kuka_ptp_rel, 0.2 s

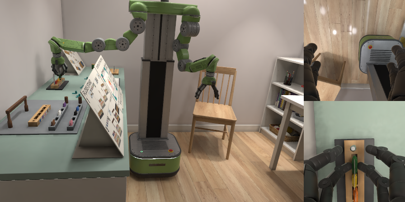R joints 90 38 34 24 122 116 -42, -6 -786 80, -33 -1 -94, -2 100 -1, 40, tips 18 -28 146, 18 28 146, -18 12 148, -18 -12 148. L joints 20 -37 58 92 60 -148 130, 351 294 25, 0 0 -100, 0 -100 0, 126, tips 18 74 147, 18 -74 147, -18 -74 147, -18 74 147. Torso joints 684. Base. Camera 1816 -319 502, -93 14 -33, 13 99 6

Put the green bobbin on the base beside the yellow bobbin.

R: PTP_REL {A1 -0.13, A2 -1.20, A3 0.38, A4 1.01, A5 0.28, A6 -0.73, A7 0.35}
R: GRIP(39.5)
